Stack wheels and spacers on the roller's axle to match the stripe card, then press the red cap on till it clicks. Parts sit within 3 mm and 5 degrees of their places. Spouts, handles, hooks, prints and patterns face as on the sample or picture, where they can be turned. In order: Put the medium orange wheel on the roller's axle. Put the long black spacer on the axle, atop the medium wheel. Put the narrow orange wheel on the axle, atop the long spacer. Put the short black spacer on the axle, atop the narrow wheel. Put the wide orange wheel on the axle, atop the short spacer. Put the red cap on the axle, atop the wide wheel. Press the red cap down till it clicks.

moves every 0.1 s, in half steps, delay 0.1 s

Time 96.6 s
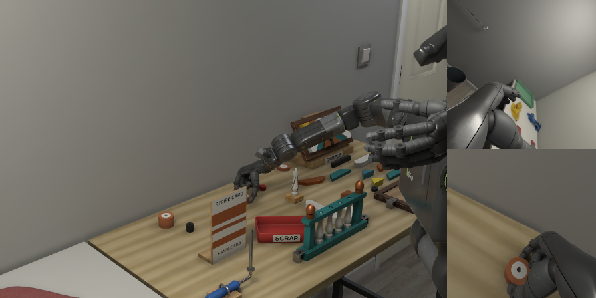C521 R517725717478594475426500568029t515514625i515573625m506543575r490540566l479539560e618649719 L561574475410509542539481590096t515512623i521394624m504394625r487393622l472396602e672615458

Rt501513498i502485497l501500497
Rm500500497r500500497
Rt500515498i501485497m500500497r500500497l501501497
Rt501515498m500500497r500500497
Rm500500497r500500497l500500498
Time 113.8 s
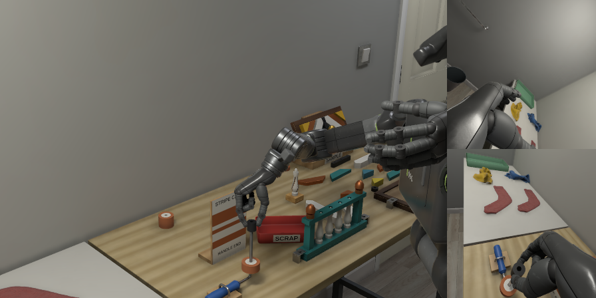C521 R518684595502593464400501496009t515529624i515561625m507545563r490542556l478542551e570666682 L561574474410509542539481590096t515512623i521394624m504394625r487393622l472396602e672615458

R499540501
R497556503t502513497i502487496r500501499
R499568504
R499568504
R500562503
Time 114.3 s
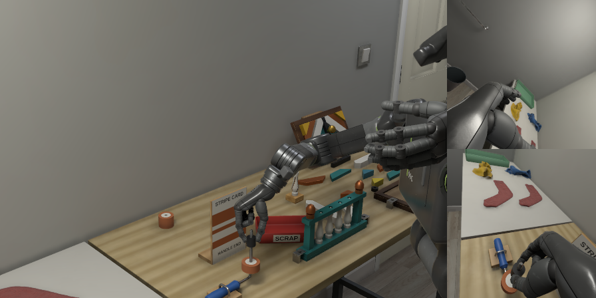C521 R517696595502593464400501496009t515529624i515561625m507545563r490543556l478542551e573671683 L561574474410509542539481590096t515512623i521394624m504394625r487393622l472396602e672615458

R499554501
R499540501
R499522501
R499510501
hold
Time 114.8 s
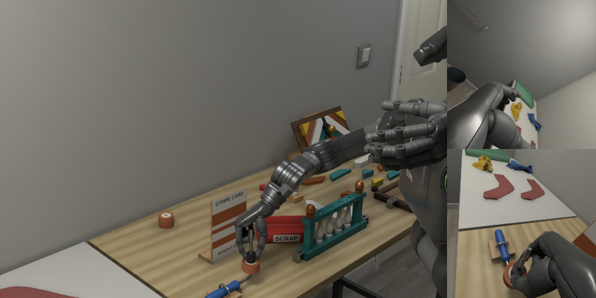C521 R517707595502593464400501496009t515529624i515561625m507545563r490543556l478542551e576675683 L561574474410509542539481590096t515512623i521394624m504394625r487393622l472396602e672615458

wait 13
Rt501510497i501490497
R499500501500502500500t500503499i500497499
Rt500499500i500501500
R499498501t500499500
R499486504t500498500i500502500e501502501
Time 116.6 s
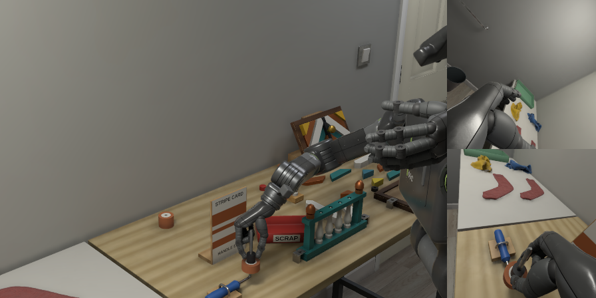C521 R517707594502593464400501497012t515527624i515563625m507545563r490543556l478542551e576676683 L561574474410509542539481590096t515512623i521394624m504394625r487393622l472396602e672615458

R499470510t500498500i500502500
R498442517t500495500i500507500m500500502r500499501l500499501
R497418527t500490500i500512500m500501504r500499502
R494400538500498500500t500486500i500516500m500498507r500499505l500499504
R495396550500500500500t500483500i500517500m499498508r500499504l501497505
